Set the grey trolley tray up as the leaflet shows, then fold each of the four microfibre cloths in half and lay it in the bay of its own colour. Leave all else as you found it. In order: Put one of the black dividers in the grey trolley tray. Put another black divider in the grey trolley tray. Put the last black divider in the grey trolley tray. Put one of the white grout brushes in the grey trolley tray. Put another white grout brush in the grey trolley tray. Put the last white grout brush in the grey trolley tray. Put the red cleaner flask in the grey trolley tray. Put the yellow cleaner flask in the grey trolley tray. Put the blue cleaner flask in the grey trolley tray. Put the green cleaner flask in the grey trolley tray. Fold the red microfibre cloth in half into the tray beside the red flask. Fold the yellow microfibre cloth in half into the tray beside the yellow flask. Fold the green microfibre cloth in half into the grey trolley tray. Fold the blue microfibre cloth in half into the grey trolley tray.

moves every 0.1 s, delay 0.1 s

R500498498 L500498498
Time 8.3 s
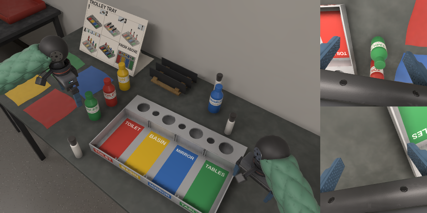C549 R575701340500600500433500574110e590663215 L415676418500600500433500574110e311658355

R500496499 L500496498
R500492499e497496507 L500491499e504489502
R499486499e497489507 L499484499e504482502
R499478498e497483507 L499478498e504475502
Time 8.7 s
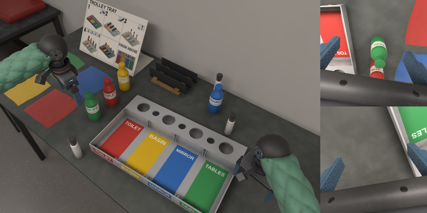C549 R575698340500600500433500574110e590660215 L415672418500600500433500574110e311655355

R499474498e497481507 L500474497e505472502
R500471498e496479507 L500470498e506470503
R500474499e496480508 L500473499e505472502
R500476499e496482508 L500476499e505474502
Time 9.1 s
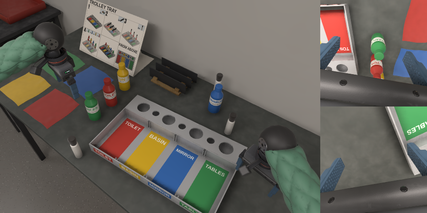C549 R574687340500600500433500574110e590650215 L415662418500600500433500574110e312645355

R500481499e497485507 L500481498e504477502
R500479498e497483507 L500478498e504475502
R500477498e497482507 L500477498e505474502
R500479498e497484507 L500479498e505476502
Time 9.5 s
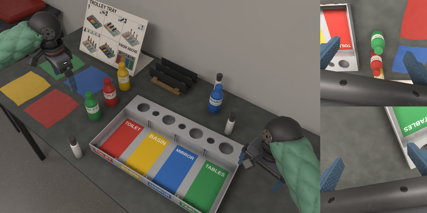C549 R574679340500600500433500574110e590642215 L415653418500600500433500574110e312637355

R500481498e497485508 L500481498e504478502
R500479499e497483508 L500479499e505475503
R499477499e496481508 L500476498e504473502
R499477498e496482508 L499476498e504473502
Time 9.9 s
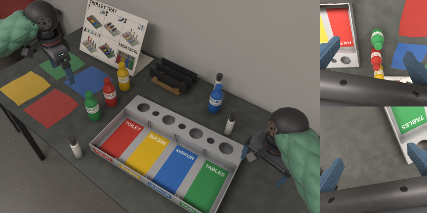C549 R575671340500600500433500574110e590634215 L415645418500600500433500574110e312628355

R500478498e497483507 L499477498e505474502
R500482498e497484507 L500481498e504476502
R500487499e497488508 L500487498e504480502
hold
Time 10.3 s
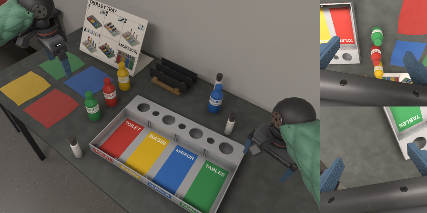C549 R575664340500600500433500574110e591626215 L415638417500600500433500574110e311621355

hold
hold
hold
hold
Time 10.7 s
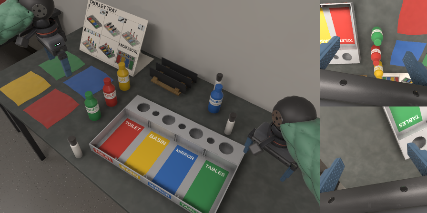C549 R575664340500600500433500574110e590626215 L415638418500600500433500574110e311621355

hold
B501503501
B504507502
B506512502
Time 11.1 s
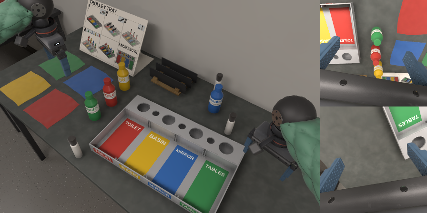C549 R574663341500600500433500574110e590626217 L414638418500600500433500574110e310621356

B508517503
B510522504
B513526505
B515529506
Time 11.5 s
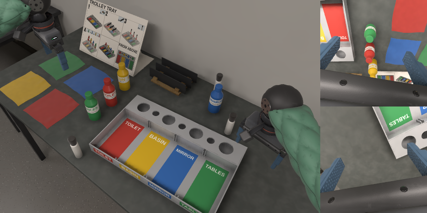C549 R569664353500600500432500573110e587626229 L408638429500600500432500573110e306621364

L501497497 B516534507
B518538508
B520541508
B521544509
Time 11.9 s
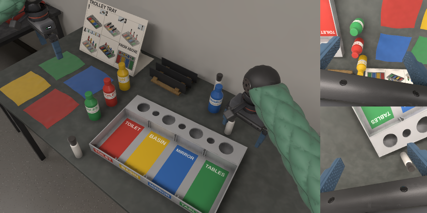C549 R561664373500600500430500572110e581626248 L398638444500600500430500572110e297621378

B522547510
B523549510
B525551510
B525552510
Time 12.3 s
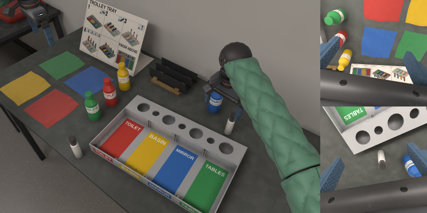C549 R549664398500600500428500570110e573626275 L384638465500600500428500570110e285621396

R500499498 B525552511
B526554511
B525553511
B525552511
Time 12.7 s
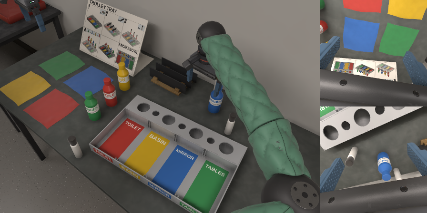C549 R535664426500600500426500567110e563626303 L369638488500600500426500567110e271621415

B525552511
B524550510
B524549510
B523547509
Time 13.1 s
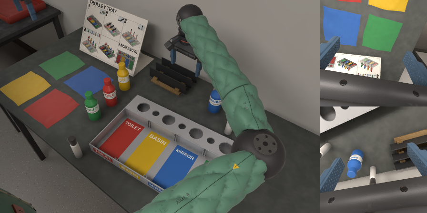C549 R521664452500600500424500565110e553626330 L353638509500600500424500565110e258621434

B521544509
B520542509
B518537508
B516534507
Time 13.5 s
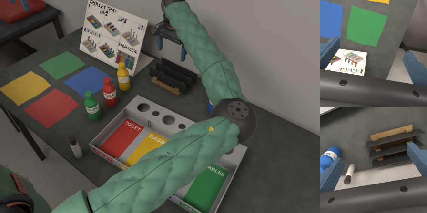C549 R508664473500600500422500563110e544626352 L339638526500600500422500563110e246621448

B514530506
B513526505
B511522504
B508518503
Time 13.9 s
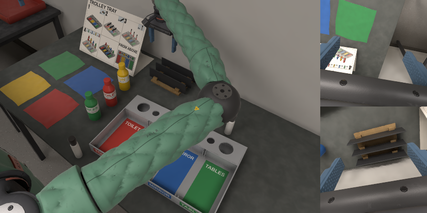C549 R501664487500600500422500562110e537626365 L330638537500600500421500562110e238621457

B506513502
B504507502
hold
hold
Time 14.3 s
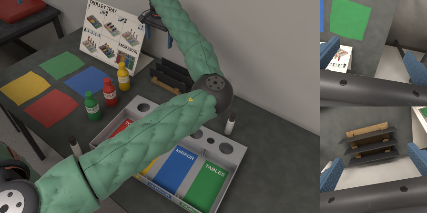C549 R498664491500600500421500562110e536626370 L327638540500600500421500561110e236621460

hold
hold
hold
R501502499500496500500 L505500496501500499500
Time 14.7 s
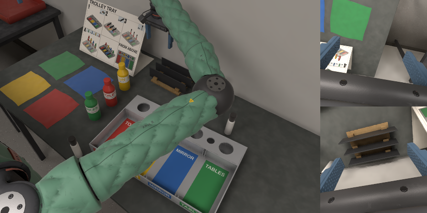C549 R498664491500600500421500562110e535626370 L327638540500600500421500561110e236621460

R503504497500492500500 L513500491502501499500e507497506
R506507496500487500500 L522500487502501498500e508500508
R507509496500484500500 L527502485502501498500e508500508
R507511497500482500500 L528503485503502497500e508496507
